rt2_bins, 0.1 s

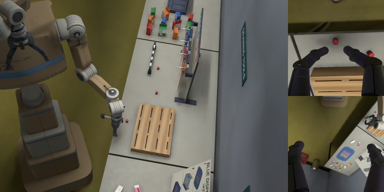R 253 49 702, 9 0 -100, 0 100 0, 126, tips 0 -74 146, 0 74 147. L 316 396 64, 0 0 -100, -87 49 0, 30, tips 0 23 146, 0 -23 146. Base. Camera 1194 106 1729, -52 26 -82, 35 93 7

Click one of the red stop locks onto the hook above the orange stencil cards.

0 128 128 128 128 128 128 0 128 128 128 128 128 128 128 128 120 128 128 128 194 128 128 128 128 128 128 128 128 128
